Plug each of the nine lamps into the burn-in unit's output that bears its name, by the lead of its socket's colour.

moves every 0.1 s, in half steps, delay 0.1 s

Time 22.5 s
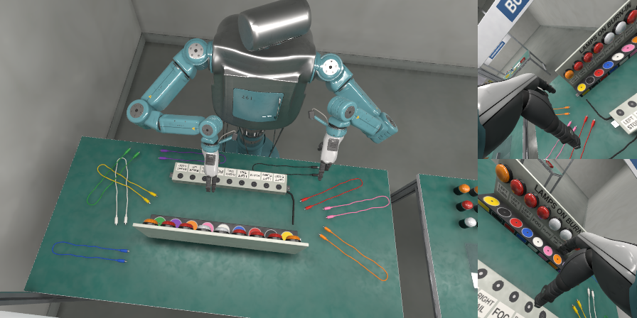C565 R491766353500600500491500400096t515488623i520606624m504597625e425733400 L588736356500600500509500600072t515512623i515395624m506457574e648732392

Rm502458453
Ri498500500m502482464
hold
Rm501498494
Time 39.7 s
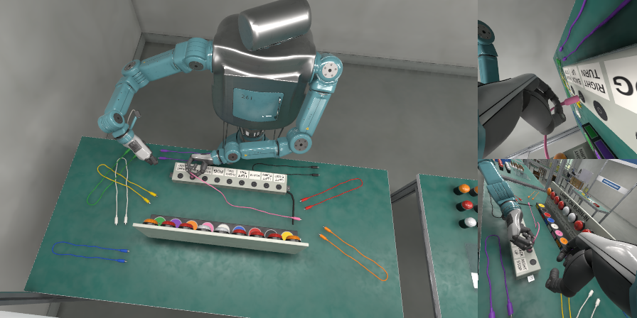C565 R429771374521597515557500418009t517530606i518564608m506544574e408741454 L462798365446543428581505442000t518459606i519450607m507455562e578765395

L504522497t503479485i505519485
L504524497t504477483i505521483
L506526497t504476482i505522482
L507530495
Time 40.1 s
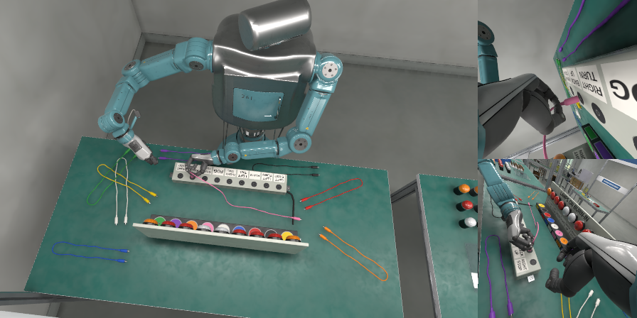C565 R429771375521597515557500418009t517530606i518564608m506544574e408741454 L462798365445543428581506441000t518458606i519450607m507455563e577765395

hold
hold
L511534492
L512538490
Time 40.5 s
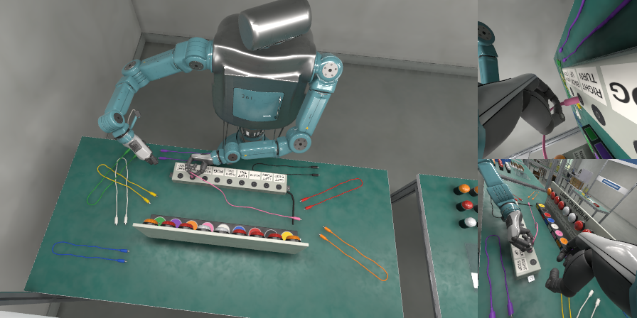C565 R429771375521597515557500418009t517530606i518564608m506544574e408741454 L462798366445543429581506441000t517458606i519450607m507455563e577765395

hold
hold
hold
L516528487
L520518484
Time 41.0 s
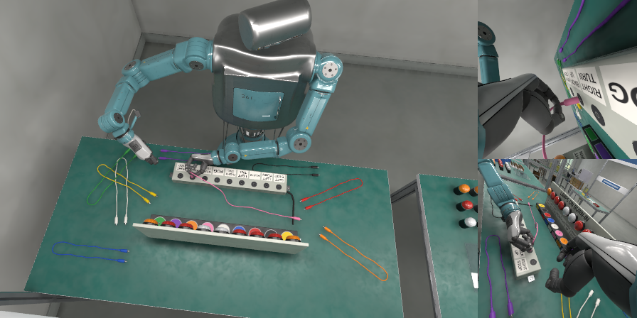C565 R429771375521597515557500418009t517530606i518564608m506544574e408741454 L462798366444543429581507441000t517458606i519450607m507455563e578765395

L516512485
L514514487
L512520490
L509524492
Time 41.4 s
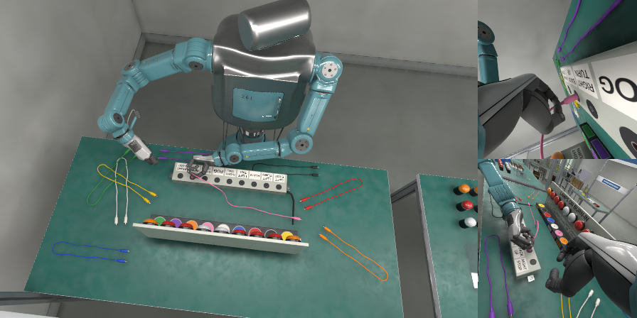C565 R429771375521597515557500418009t517530606i518564608m506544574e408741454 L464799364445543429581506442000t517458606i519450607m507455563e579765394

L509530492
L509534492
hold
hold
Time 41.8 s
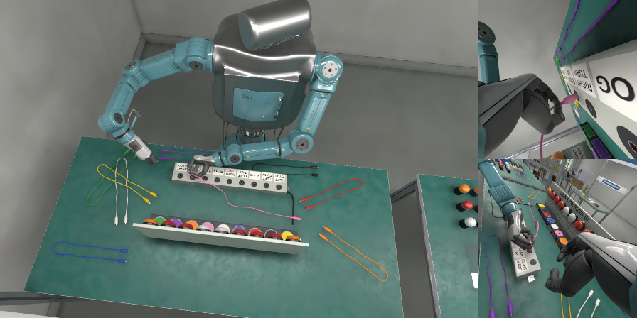C565 R429771375521597515557500418009t517530606i518564608m506544574e408741454 L464799364444543429581507441000t517458606i519450607m507455563e579765394

hold
L505518495500498498500t504480484i505519484m500501501
L502504500500500500500t502492493i502507493m500501504
L500502500t501506499i499492499m500501508
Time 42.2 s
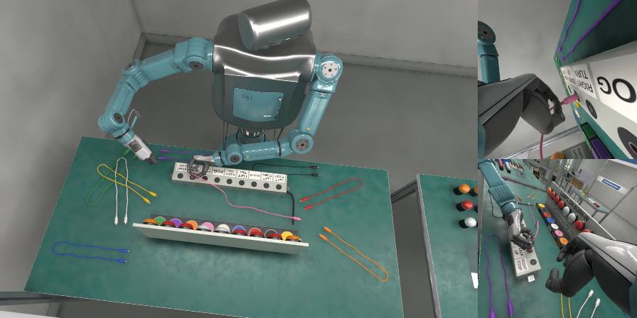C565 R429771374521597515557500418009t517530606i518564608m506544574e408741454 L464799364445543429581507441000t517458606i519449607m507456564e579765394

L502500502t500513503i498486501m500501509
L513490516t500515504i498485502
L523472530500498500500t500511503i499489502
L528438534505492495500t500503499i500497500m499500502
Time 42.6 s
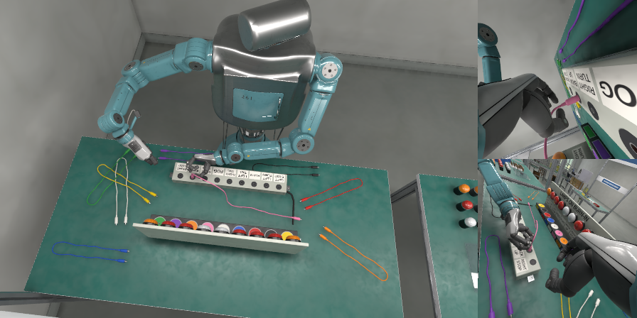C565 R429771374521597515557500418009t517530606i518564608m506544574e408741454 L466796367445543429581507442011t518472608i518434608m507457573e583767395

R504500499 L528406532513486492500t500499498i500501500
R520500497500502498500 L535388516518480489500
R543500489500504498500 L553396501522476486500
R572498482501510496500 L585432489526474483500i500501500
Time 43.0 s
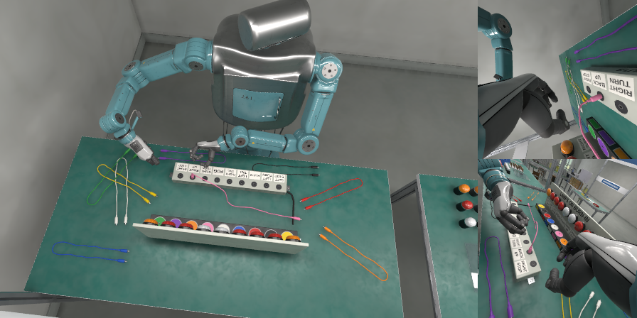C565 R433771373522596515556500417009t517530606i518564608m506544574e408742454 L475776371458555428588507453010t518471606i518435608m506457574e586765393

R597496475505516495500 L613472485528472485500
R613494473505520493500 L629492482528470487500
R621492469505522491500 L631498482530470487500
R623494469504524487500 L629500482533468488500
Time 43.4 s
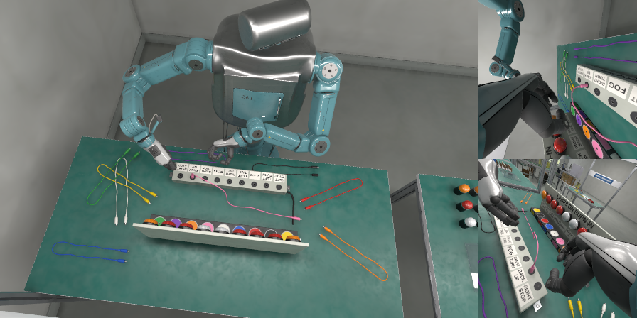C565 R455770368528595515545501411009t517530606i518564608m506544574e410745447 L501773368478572435596505473010t518471606i518435608m506457574e600765393

R623494469504526487500e539548443 L629500482533468490500
R623494471504526487500e550558439 L629500484533468492500
R625492471504526487500e562558433 L629500484534466494500
R623494471504528485500e572556433 L627500482534466496500
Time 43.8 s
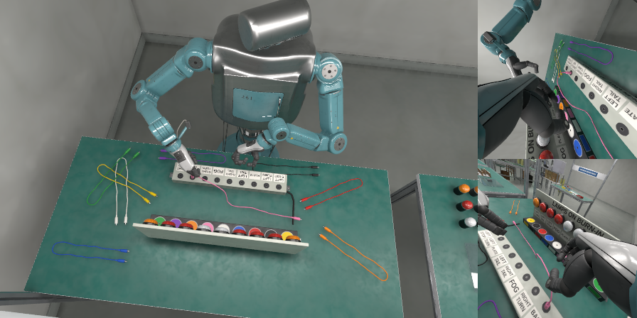C565 R481769362539592512528500404009t517530606i518564608m506544574e420756434 L528773366495587450600504497009t518471606i518435608m506457574e617764395

R623494469502528486500e584554435 L627500482534466498500
R623494469502528486500 L629500484535466500500
R623492471502528487500 L629498484535466502500
R621494471500528488500 L629498484533468504500
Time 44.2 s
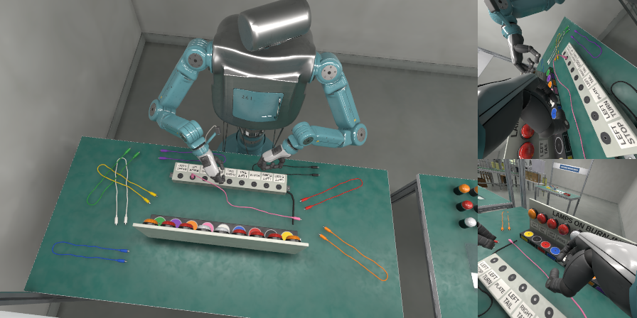C565 R508767355549587505508501400009t517530606i518564608m506544574e439766420 L555773363504596473598502521009t518471606i518435608m506457574e638756403

R621494471500526488500 L627500482532468507500e594446561
R621494471498524488500 L629500484530468509500e587438568
R619494472498522488500e590500454 L629498484528468509500
R607494474498520490500e558478446 L631498484526468512500
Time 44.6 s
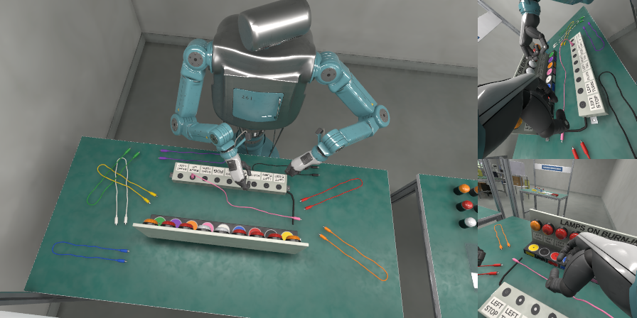C565 R533765349556582495491500400009t517530606i518564608m506544574e461769411 L582773361501600495590501544009t518471606i518435608m506457574e657743416

R589496477499516492500e537466443 L631500484526470512500
R566496483499512494500e532476460 L631498484524470512500e545418559
R547498488499508496500 L627498484521472515500e529444550
R524500496 L618498488516476513500e511482539
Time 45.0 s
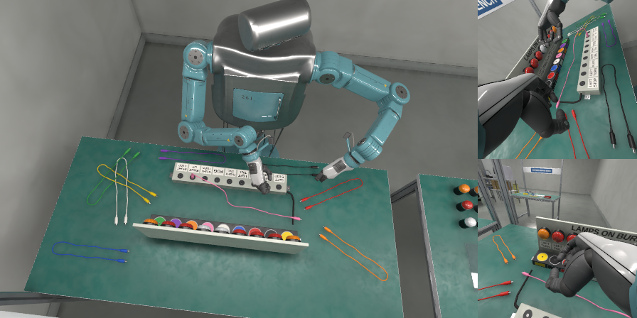C565 R549764345559580489482500402009t517530606i518564608m506544574e468765402 L609773358490599512579500562009t518471606i518435608m506457574e667727429

R508500499 L604498490514482510500e502504526
L578500493512486508500e498510514
L554502495507490505500e499504504
L528502497504496501500e500500502
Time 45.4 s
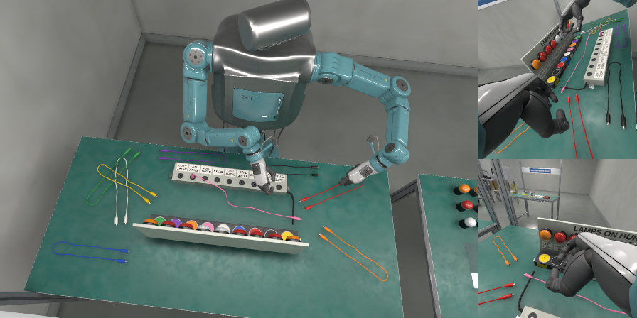C565 R550764344559580489481500402009t517530606i518564608m506544574e469764402 L626772357482597518571501570009t518471606i518435608m506457574e667728433

hold
L500500500
hold
hold
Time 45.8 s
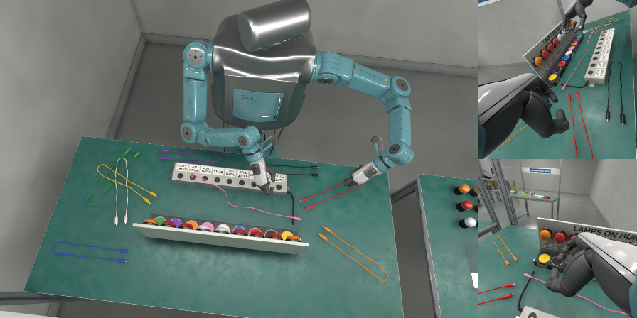C565 R550764344559580489481500402009t517530606i518564608m506544574e469765402 L627772357482597519571500570009t518471606i518435608m506457574e667728433

B499504500
B498516499
B497531498
B496541498
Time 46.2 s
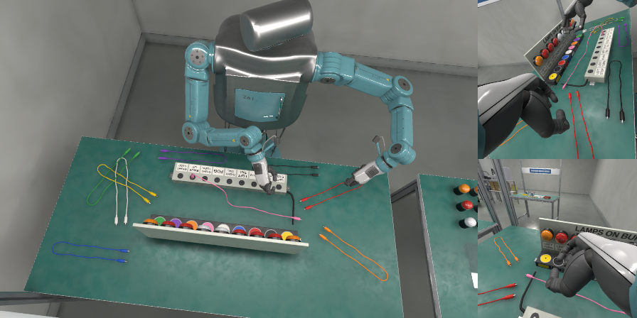C565 R555764345559580489481500402009t517530606i518564608m506544574e476765402 L633772357483597519571499570009t518471606i518435608m506457574e673728432

B496541498
B497531499
B499515499
hold
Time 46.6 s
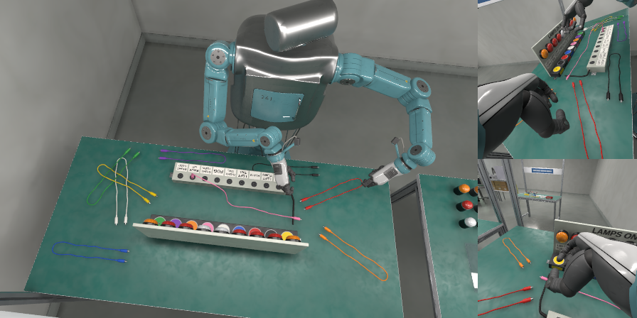C565 R570764345559580488481500402009t517530606i518564608m506544574e490765403 L648772356482597519572500570009t518471606i518435608m506457574e687728432

hold
hold
hold
hold
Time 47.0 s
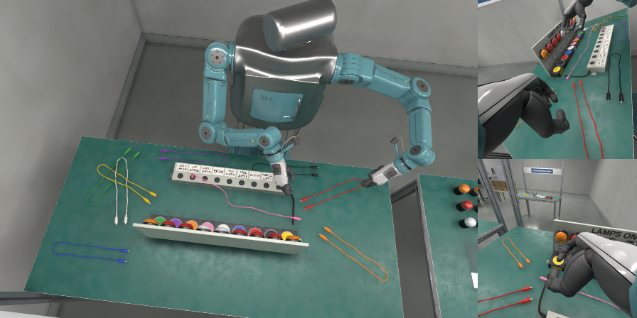C565 R569764344559580488481500402009t517530606i518564608m506544574e489765403 L646772356482597519572500570009t518471606i518435608m506457574e686728432

hold
R498522490
R499546480
R496578466
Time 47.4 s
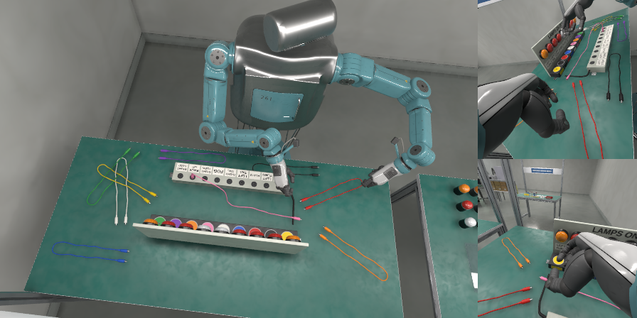C565 R568769342559580489481500402009t517530606i518564608m506544574e488766404 L646772356482597519572500570009t518471606i518435608m506457574e686728432

R496602454
R495620448e495512517
R495624448e504508510
R498614454e513506506
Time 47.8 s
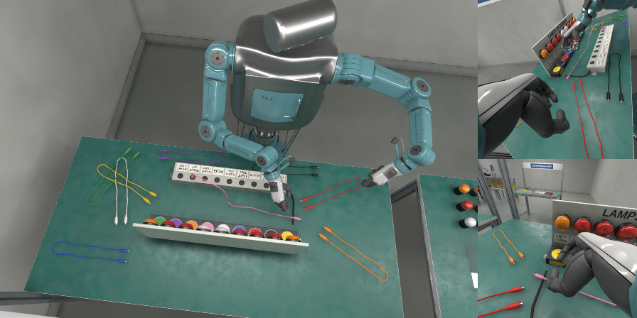C565 R568792332559580489481501402009t517530606i518564608m506544574e488768407 L646772356482597519572500570009t518471606i518435608m506457574e686728432

R502600465
R504574477
R506550489
R505526495
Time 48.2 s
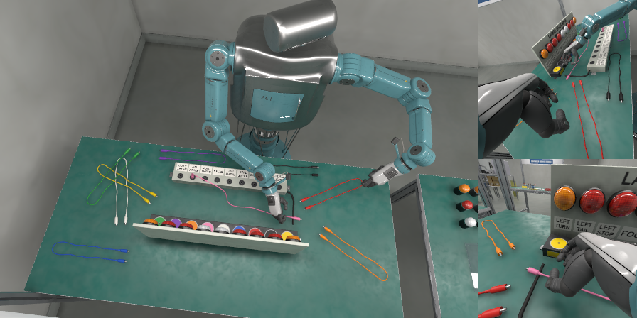C565 R568808327559580489481500402009t517530606i518564608m506544574e492769408 L646772356482597519572500570009t518471606i518435608m506457574e686728432

R504514497
R500506498
hold
hold
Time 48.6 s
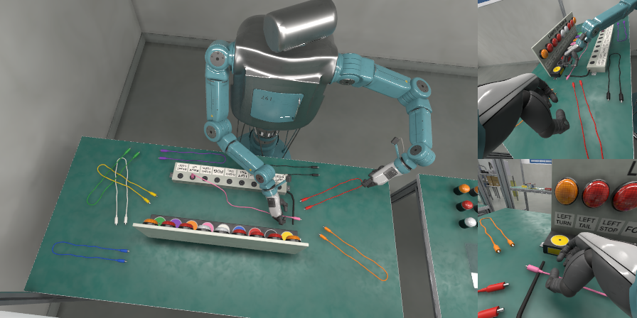C565 R569810327559580489481500402009t517530606i518564608m506544574e493769408 L646772356482597519572500570009t518471606i518435608m506457574e686728432

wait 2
R512516498
R522534496
R528538497
R526534496e529492491
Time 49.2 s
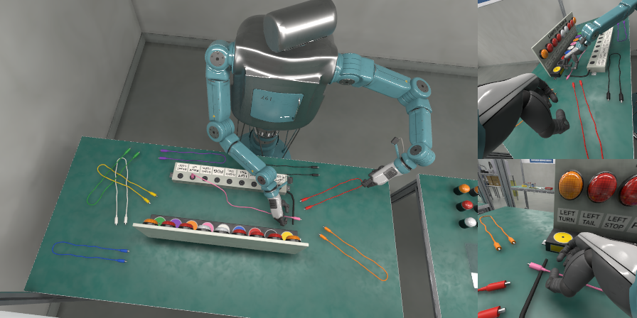C565 R572815326559580489481500402009t517530606i518564608m506544574e498769408 L646772356482597519572500570009t518471606i518435608m506457574e686728432

R520526497e520488486
R514520498e514490487
R508518499e509492492
R504516499e505494493
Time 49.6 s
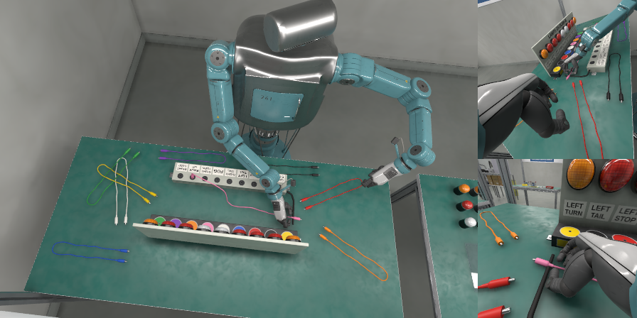C565 R576820326559580489481500402009t517530606i518564608m506544574e501767406 L646772356482597519572500570009t518471606i518435608m506457574e686728432

Re501496496
R500508500
Rt500499501
Ri499501501
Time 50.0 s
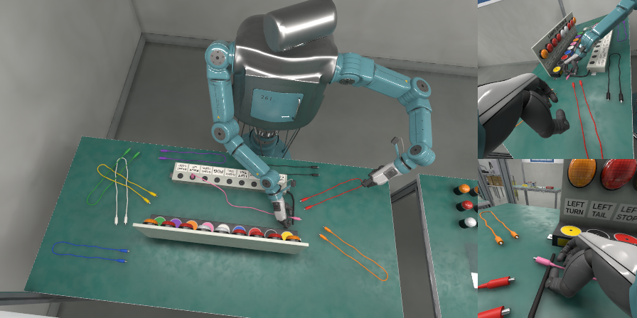C565 R576821325559580488481500402009t518530606i518564607m506544574e501766405 L646772356482597519572500570009t518471606i518435608m506457574e686728432

hold
Rt500504501i500496501
hold
Rt500504500i501496500e497498496
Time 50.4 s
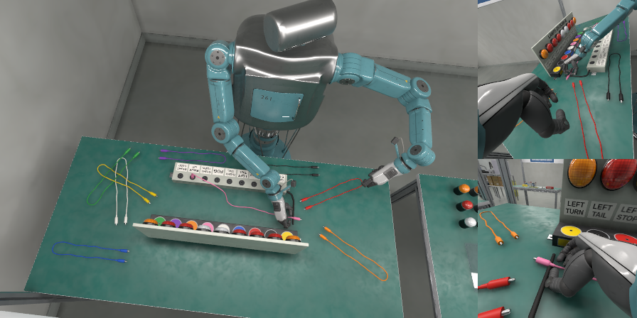C565 R576820325559580488481500402006t518532607i518562608m506544574e501766405 L646772356482597519572500570009t518471606i518435608m506457574e686728432

Rt499503500i500495500
Ri500495500
Rt499502500
Rt499502500i500496500
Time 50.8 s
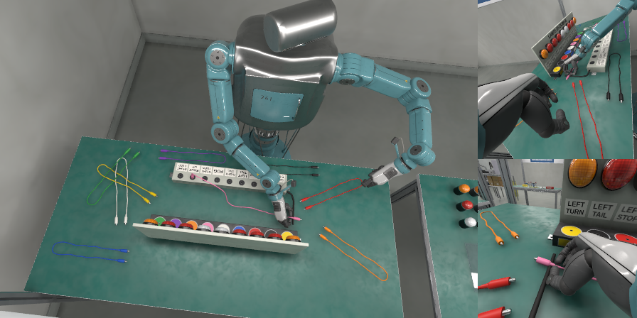C565 R576820325559580488481500402000t518535606i519557607m506544574e501766404 L646772356482597519572500570009t518471606i518435608m506457574e686728432

Rt499503500i500496500
Rt499503500i500496500
Rt499503500i500496500
Rt499503500i500498500
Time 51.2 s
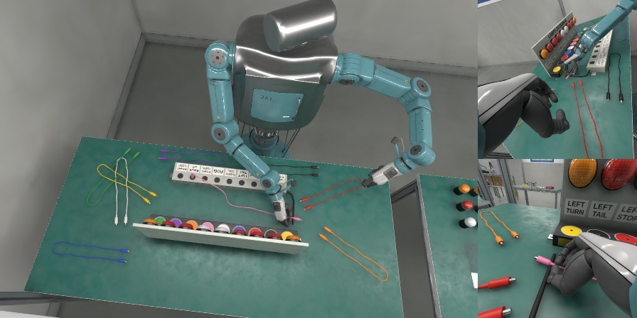C565 R576820325559580488481500402000t518537607i519554608m506544574e501766404 L646772356482597519572500570009t518471606i518435608m506457574e686728432

Rt500504498i501495498m500500499
Rt501514491i503487491m500500497
Rt502522484i505479484
Rt503524482i506478482m500500497
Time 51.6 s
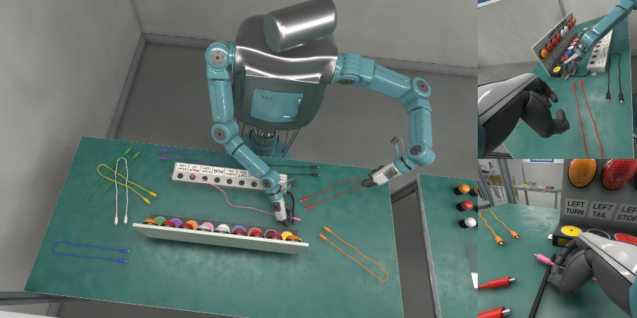C565 R576821325559580488481500402000t519539605i519551606m506543572e501766404 L646772356482597519572500570009t518471606i518435608m506457574e686728432

Rt503523484i505480484m500500497
Rm500500497
Rm500500497
Rt503523484i505480484m500500497
Rm500500497
R498496498500498502500m500500497
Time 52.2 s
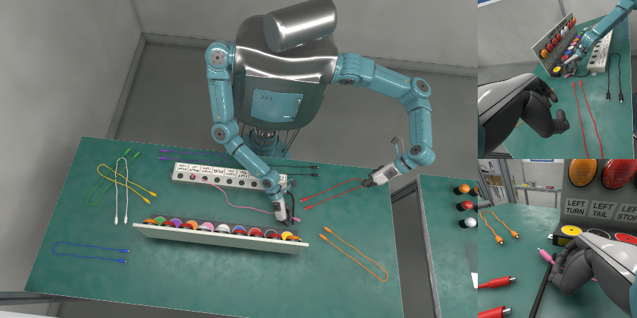C565 R576821325559580488481500402000t519539605i519551606m506544567e501766404 L646772356482597519572500570009t518471606i518435608m506457574e686728432

R496478499501494504500t503523483i505479483m500500497e479486481
R493456497500480510500t503522484i505480484
R489444498501462518500t502519487i504483487m500501498
R483440497500450526500t502516490i504485490m500501498
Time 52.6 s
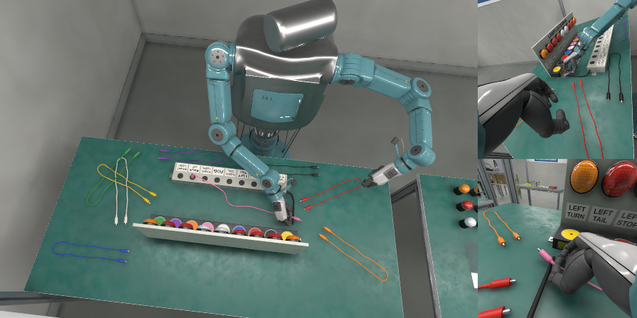C565 R575815325556583494490499400000t518540606i519551607m507544564e495760398 L646772356482597519572500570009t518471606i518435608m506457574e686728432

R475440494499444529500t502519488i504483488
R466444494497442531500t503521485i505481485
R458452491493442532500t503523483i505479483
R452462490489442532500t503524482i505478482
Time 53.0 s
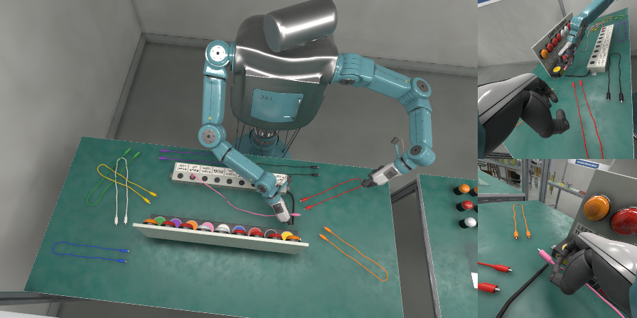C565 R568804325536593510529500404000t518540606i519550607m507545562e487745386 L646772356482597519572500570009t518471606i518435608m506457574e686728432

R445472489485442531500
R443476489481444530500t503523483i505479483
R439480490478444528500t503521485i505481485m500501500
R439482490474446527500t502518488i504484488m500501499
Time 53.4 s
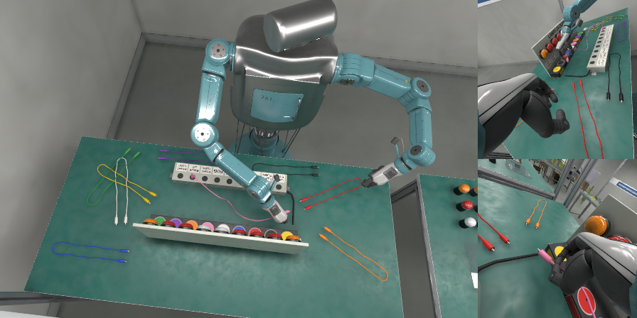C565 R556798322510599508565500424000t518540606i519550607m507545562e481737383 L646772356482597519572500570009t518471606i518435608m506457574e686728432

R437486490470448527500t501514491i503487491
R436488491466450526500t501513492i503489492
R433488489463450522500m500500501
R429488488461452519500
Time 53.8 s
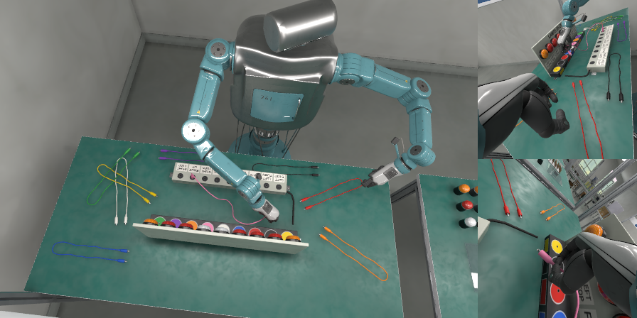C565 R542795319492599486588500453000t518539607i519550608m507546561e471733384 L646772356482597519572500570009t518471606i518435608m506457574e686728432

R425488488458456517500
R419488489454460514500
R415490488451462510500
R409492487449466509500
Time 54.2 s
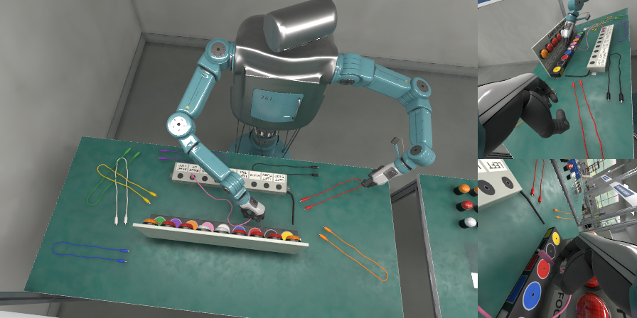C565 R526792316491588453598501482000t518539607i519550608m507546562e456732391 L646772356482597519572500570009t518471606i518435608m506457574e686728432

R404492486446472507500e428492551
R406494486450478504500e440494551
R414496486458486501500e456518552
R423498487464492500500e472556562
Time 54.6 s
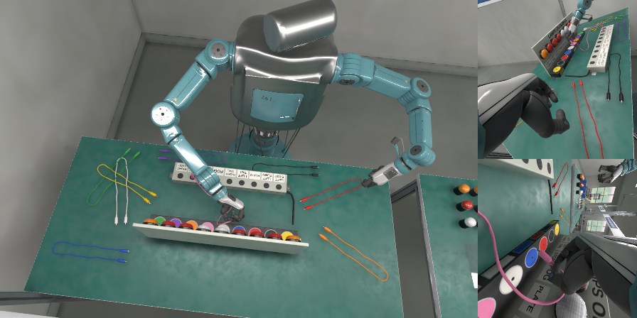C565 R507790312500565424600501500000t518539607i519550608m507546562e443732402 L646772356482597519572500570009t518471606i518435608m506457574e686728432

R421504487468494501500e489578565
R412512485476496502500t501514491i503487491
R421518487484498501500
R448524491492500499500t501513492i503488492
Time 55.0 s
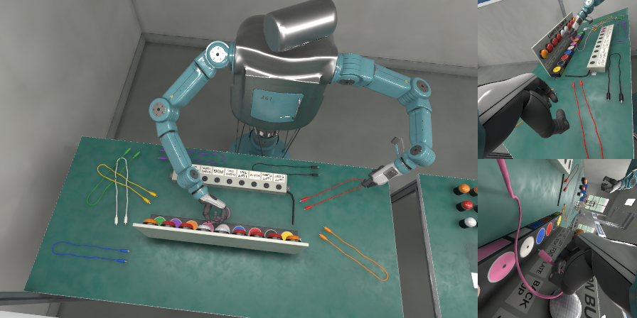C565 R490791309502549413600502503000t518539606i519550608m507546562e442746413 L646772356482597519572500570009t518471606i518435608m506457574e686728432

R475522494
R489514496
R496506499
hold
